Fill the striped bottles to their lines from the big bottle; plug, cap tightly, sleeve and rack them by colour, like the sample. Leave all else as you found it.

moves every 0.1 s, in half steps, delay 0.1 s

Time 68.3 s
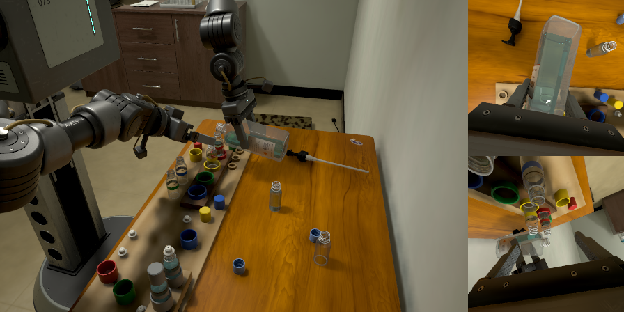C533 R472614451555557561426500567110e418565347 L508623455526596488459500409059e491521513

hold
hold
hold
hold
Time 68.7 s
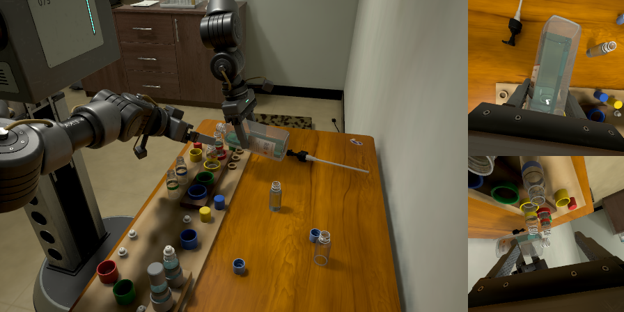C533 R472614451555557561426500567110e418565347 L508622455526596488459500409059e491520513

hold
hold
hold
R499500496 L499498498
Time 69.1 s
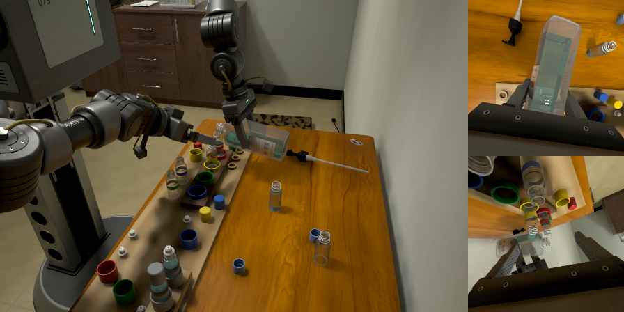C533 R472614451555557561426500567110e417565347 L508622455526596488459500409059e491520513

R497500493 L498498494
R494498485 L496498489
R492498479 L494496485
R491500471 L494496479
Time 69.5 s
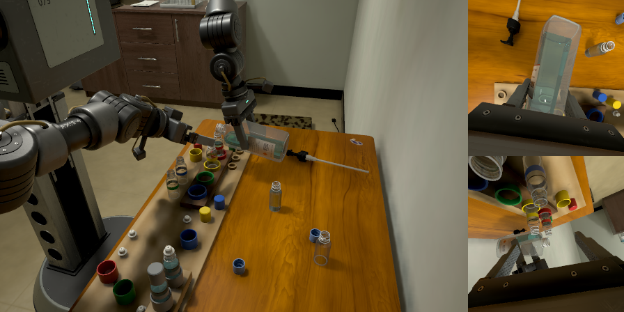C533 R472613449555557561426500567110e416564346 L507623453526596488459500409059e491521512

R489500464 L492494473
R488500462 L490494467499500498500
R488500462 L489494464
R490500467 L489496466
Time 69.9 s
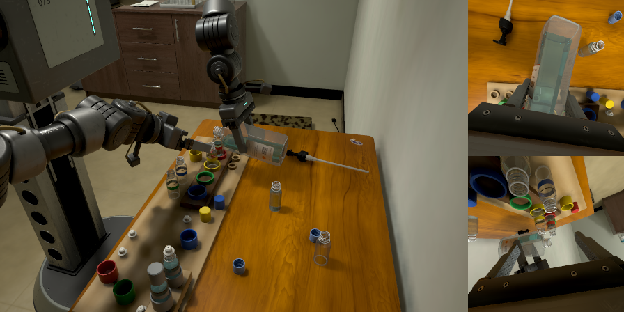C533 R470614442555557561426500567110e410563341 L506622448526596488459500409059e489521508

R492500473 L491496469
R496500482 L493496477499500498500
R496500489 L496496482
L496496489
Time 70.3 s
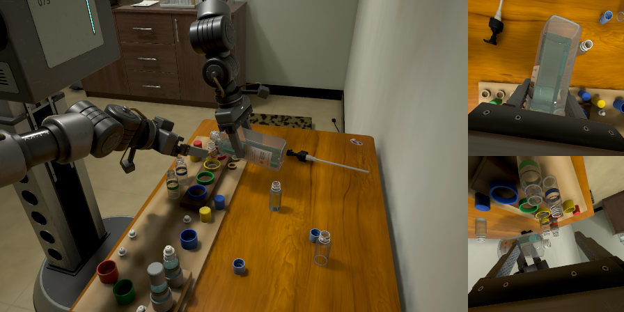C533 R468614437555557561426500567110e404562338 L504621442527596488459500409059e487522502

L497496493
L499498496
L499498498
hold
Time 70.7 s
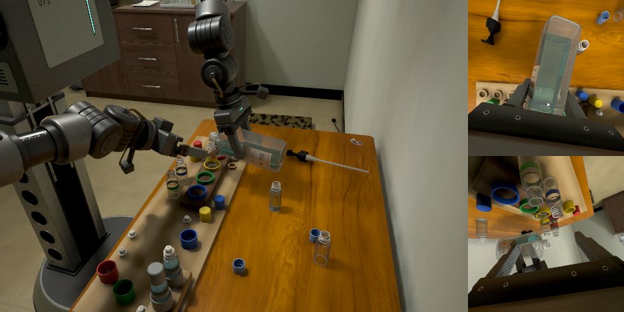C533 R468614437555557561426500567110e404562338 L504621440527596488459500409059e486522501

hold
hold
hold
hold
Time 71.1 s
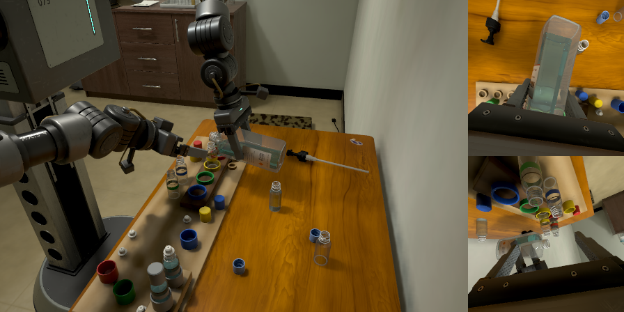C533 R468614437555557561426500567110e404562338 L504621440527596488459500409059e486522500

hold
hold
L500498500499500496500
L501498502498500494500
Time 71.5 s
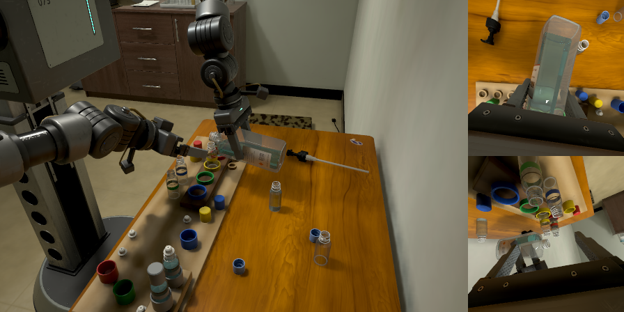C533 R468614437555557561426500567110e404562338 L504621440527595488459500409059e486522500

L501498502497500493500
L500498500495500493500
L500498500496500495500
L500498500498500494500
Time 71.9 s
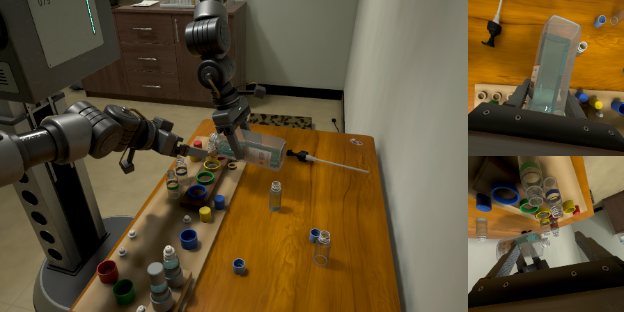C533 R468614437555557561426500567110e404562338 L504621440531594486459500409059e486522501

hold
L498498501499500496500
hold
L500496500
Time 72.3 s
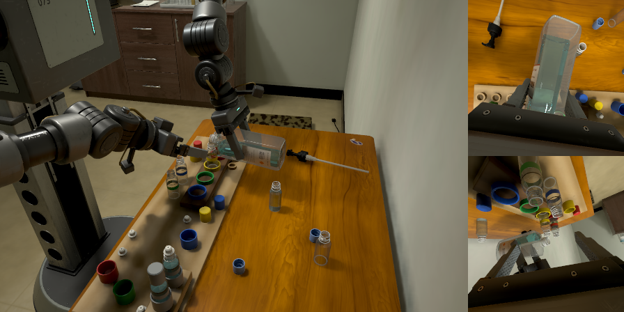C533 R468614437555557561426500567110e404562338 L504621440534593485459500409059e487522501

L500496500499500498500
hold
hold
hold
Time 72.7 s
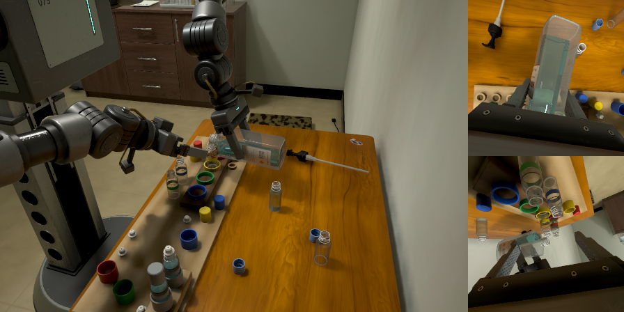C533 R468614437555557561426500567110e404562338 L504621440534593485459500409059e487522501

hold
hold
hold
hold
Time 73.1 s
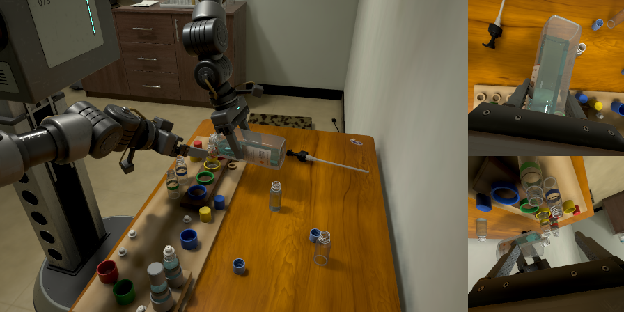C533 R468614437555557561426500567110e404562338 L504621440534593485459500409059e487522501

hold
hold
hold
L500498500499500498500
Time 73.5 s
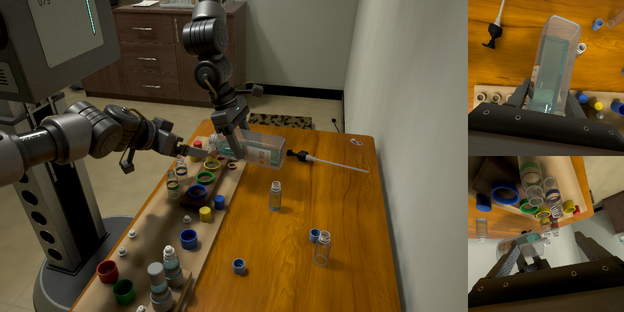C533 R468614437555557561426500567110e404562338 L504621440534593485459500409059e487522501

hold
hold
hold
hold
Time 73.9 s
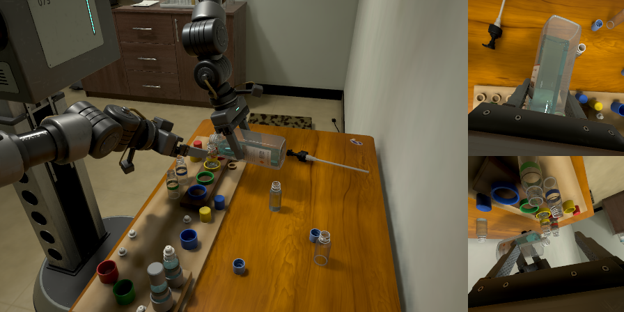C533 R468614437555557561426500567110e404562338 L504621440535592484459500409059e486522501

hold
hold
hold
hold
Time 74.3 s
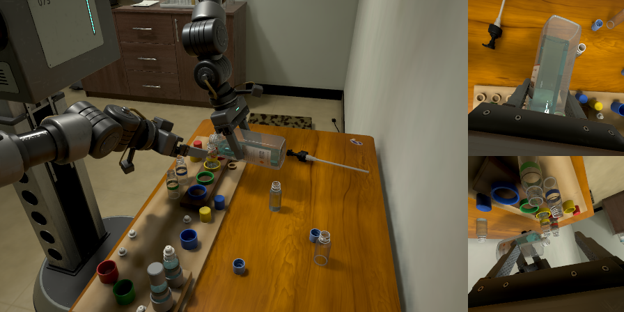C533 R468614437555557561426500567110e404562338 L504621440535592484459500409059e486522501

hold
hold
hold
hold
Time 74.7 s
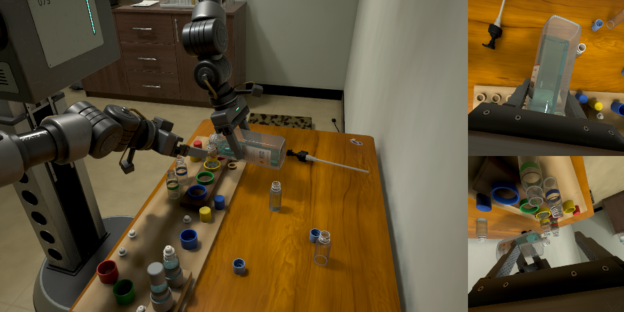C533 R468614437555557561426500567110e404562338 L504621440535592484459500409059e486522501

hold
L500496500
hold
hold
